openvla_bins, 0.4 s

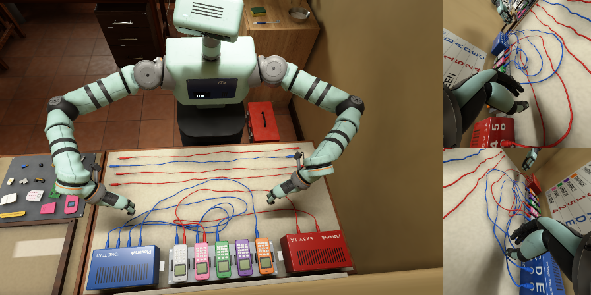R -321 207 793, -4 57 82, 96 25 -13, 18, tips 13 24 104, 20 54 106, 5 55 105. L 191 179 830, -2 57 82, 90 -34 26, 19, tips 13 -23 104, 20 -55 105, 6 -55 105. Base. Camera 892, 4 -51 -86

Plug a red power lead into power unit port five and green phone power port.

110 108 139 135 158 174 58 128 128 128 128 128 128 128 128 128 154 105 142 137 97 83 61 128 128 128 128 128 128 128 128 128 128 128 128
